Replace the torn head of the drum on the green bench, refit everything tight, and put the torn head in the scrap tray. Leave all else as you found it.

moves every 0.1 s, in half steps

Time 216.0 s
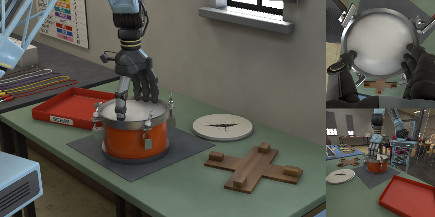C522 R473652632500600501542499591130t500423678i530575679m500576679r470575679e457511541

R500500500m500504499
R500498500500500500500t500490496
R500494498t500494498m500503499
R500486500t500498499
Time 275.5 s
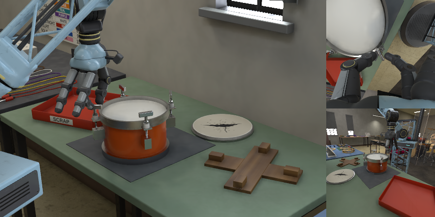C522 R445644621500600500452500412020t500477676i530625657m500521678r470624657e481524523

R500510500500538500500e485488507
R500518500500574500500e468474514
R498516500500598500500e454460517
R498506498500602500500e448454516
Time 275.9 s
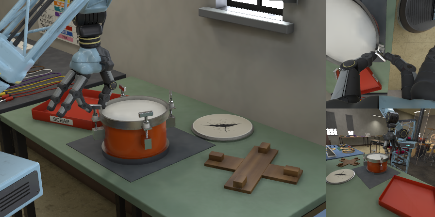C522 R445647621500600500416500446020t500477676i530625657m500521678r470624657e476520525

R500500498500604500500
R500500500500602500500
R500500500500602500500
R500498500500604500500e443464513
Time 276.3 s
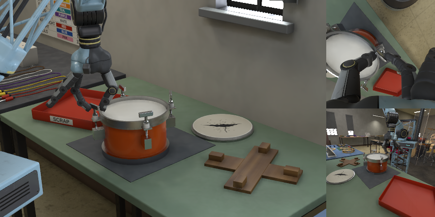C522 R445647621500600500400500506021t500477676i530625657m500521678r470624657e464511529

R500498500500604500500
R500500500500606500500m500499500
R500500500502608500500e446470516
R500498500500608500500
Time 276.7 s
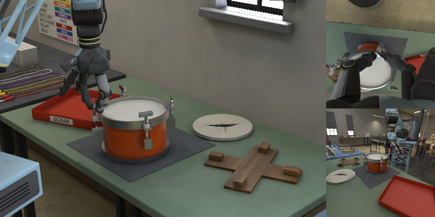C522 R444647621500600500431500572021t500477676i530625657m500521678r470624657e453504532

R502498498500608500500
R500500500500606500500
R500500500500604500500m500498499
R500500500500602500500e458486514
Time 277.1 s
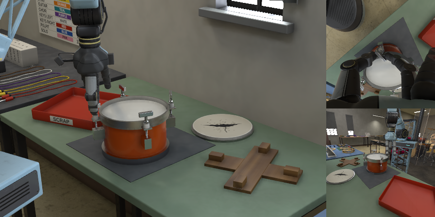C522 R445647621499600500507500600021t500477676i530625657m500521678r470624657e443500535

R500500500500602500500
R500498498500604498500
R500498500500604498500
R500494500
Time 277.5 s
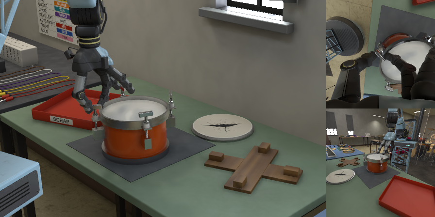C522 R445647621500600500570500571020t500477676i530625657m500521678r470624657e434497538

R500482500500486500500e503496485
R502472498500426500500e523498471
R502468498500402500500
R500472500500400500500m500501500
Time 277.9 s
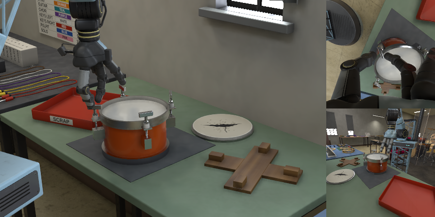C522 R445642621500600500538500592019t500477676i530625657m500520678r470624657e436497534

R498482502500400500500
R500492500500400500500
R502498500498396500500e550518485
R502500500498394500500
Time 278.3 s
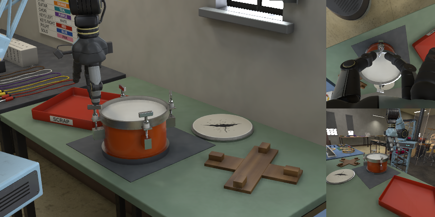C522 R444640621500600500460500592020t500477676i530625657m500521678r470624657e442498530

R502502500498394500500
R500502500500394500500
R498500500500394500500e560528483
R500500500500394502500
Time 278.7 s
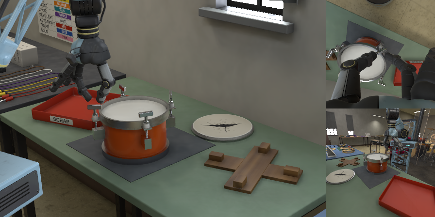C522 R444640621500600500409500541020t500477676i530625657m500521678r470624657e453503527

R502500500498394500500
R500500500500394500500
R498500500500394500500e563542486
R502502500500396500500
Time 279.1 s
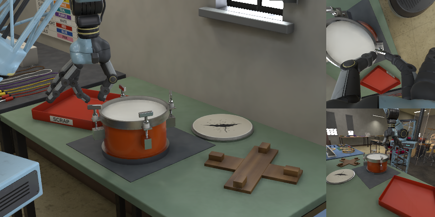C522 R444640621500600500405500468020t500477676i530625657m500521678r470624657e466510524

R502504502500396500500
R498518500500396500500e565560498
R500530500498408500500e562562505
R500536500500472500500e525530514
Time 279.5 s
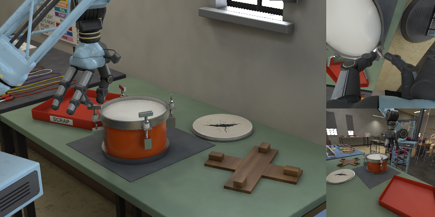C522 R445644621500600500445500416020t500477676i530625657m500521678r470624657e479522523

R498528502500544500500e483488517
R496516499500582498500e459464518
R500506498500586500500
R502502498500582500500
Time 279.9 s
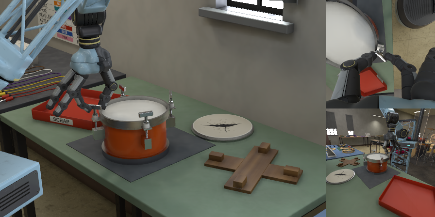C522 R445647621500600500411500455021t500477676i530625657m500521678r470624657e473518526

R500500498500582500500
R500500500500580500500
R500498500500576500500e461472507
R500498500500552500500
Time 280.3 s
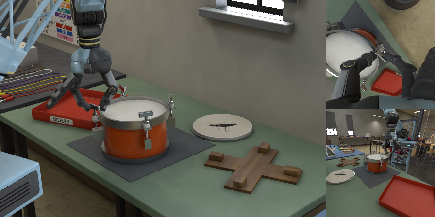C522 R445647621500600500400500502021t500477676i530625657m500521678r470624657e464511528

Rm500499500
R500500500
hold
hold
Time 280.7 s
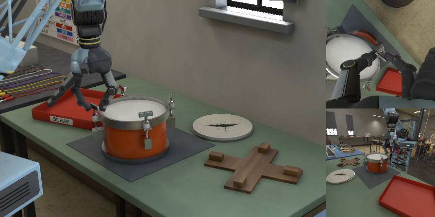C522 R445647621500600500401500512021t500477676i530625657m500521678r470624657e463510529

R500500500500520500500
R500500500500536500500
R500498500500530500500
Rm500498500
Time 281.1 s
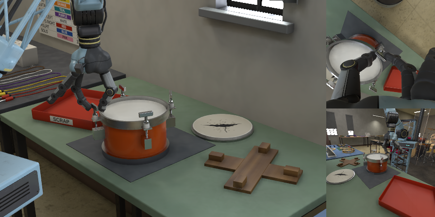C522 R444647621500600500404500529021t500477676i530625657m500521678r470624657e460508530

hold
hold
hold
R500500500500520500500
R500500500500536500500
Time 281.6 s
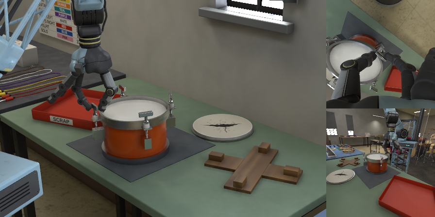C522 R445647621500600500405500533021t500477676i530625657m500521678r470624657e460508530

R500500500500530500500
R500500500500514500500
Rm500498499
hold
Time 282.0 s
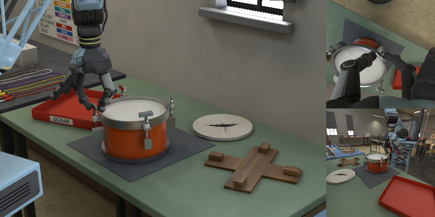C522 R444647621499600500411500546021t500477676i530625657m500521678r470624657e457507530

hold
R502500500500518500500
R500500500500534500500
R500500500502530498500
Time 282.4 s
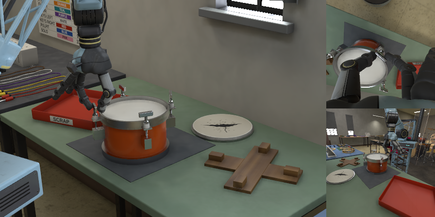C522 R444647621500600500417500555021t500477676i530625657m500521678r470624657e455506531

hold
R500500500500502500500
Rm500497499
Rt500501499
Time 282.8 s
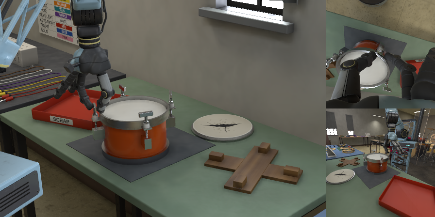C522 R444647621500600500420500560021t500477676i530625657m500521678r470624657e454505531

R500500500500512500500
R502500500500530500500e490494502
R502498500500534500500
R502498500500522500500
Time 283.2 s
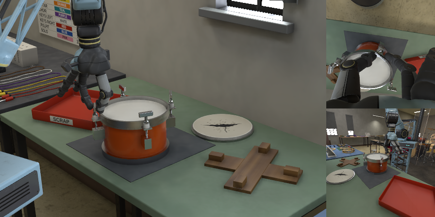C522 R444647621500600500429500571021t500477676i530625657m500522678r470624657e453504532

Rm500496499
hold
hold
R500500500500518500500
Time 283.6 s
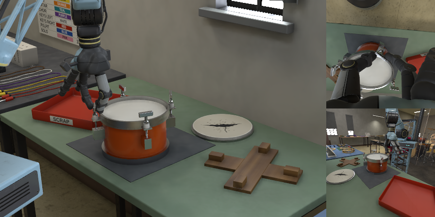C522 R444647621500600500432500573022t500477676i530625657m500522678r470624657e452504532

R500500500500536500500m500495499
R500500502500532500500
Rt500502500
hold
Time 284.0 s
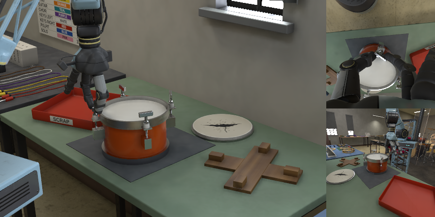C522 R444647621499600500445500584022t500476676i530625657m500521678r470624657e450503533

hold
R502500500502520500500
R502500500502536500500m500495498
R502500500500532498500
